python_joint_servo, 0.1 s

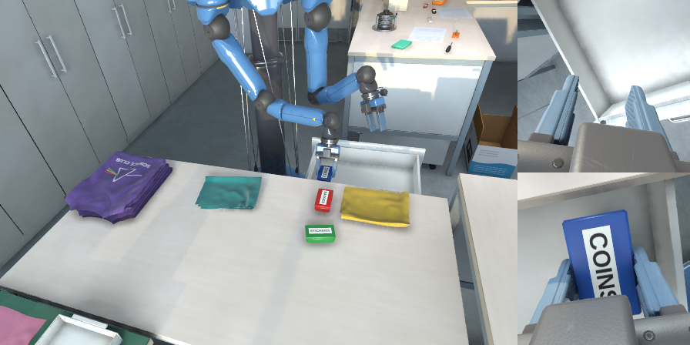R joints -51 31 62 -21 -87 74, 499 164 784, 34 -16 -93, -40 -91 0, 57. L joints 33 -4 135 6 -102 -97, 415 402 924, 46 17 -87, -81 -33 -49, 50. Torso joints 638. Base. Camera 1588 -155 1713, -78 3 -63, 10 99 -8
right.servo_j([-0.882, 0.539, 1.090, -0.373, -1.526, 1.295])
right.gripper.move(0.057)
left.servo_j([0.568, -0.068, 2.357, 0.106, -1.789, -1.701])
left.gripper.move(0.050)
torso.move(0.638)
base.move(0.000, 0.000, 0.000)

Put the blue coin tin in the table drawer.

right.servo_j([-0.882, 0.538, 1.105, -0.374, -1.539, 1.291])
right.gripper.move(0.050)
left.servo_j([0.568, -0.062, 2.364, 0.106, -1.800, -1.700])
torso.move(0.612)
